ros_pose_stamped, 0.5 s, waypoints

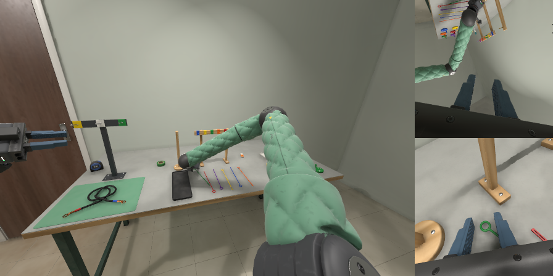R 760 -670 24, 38 -68 -62, -87 -49 0, 34. L 761 -84 390, -12 -98 -12, 83 -17 53, 30. Camera 124 -75 544, 62 -71 -33, -75 -66 0
right_pose: {position: {x: 0.7595, y: -0.6699, z: 0.0243}, orientation: {x: 0.776, y: -0.457, z: 0.376, w: 0.220}}
right_gripper: {position: 0.0344}
left_pose: {position: {x: 0.7612, y: -0.0841, z: 0.3905}, orientation: {x: 0.678, y: 0.319, z: -0.353, w: 0.560}}
left_gripper: {position: 0.0297}

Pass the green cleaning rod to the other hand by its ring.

right_pose: {position: {x: 0.7605, y: -0.6720, z: 0.0138}, orientation: {x: 0.775, y: -0.456, z: 0.377, w: 0.220}}
left_pose: {position: {x: 0.7608, y: -0.0839, z: 0.3909}, orientation: {x: 0.678, y: 0.319, z: -0.353, w: 0.560}}
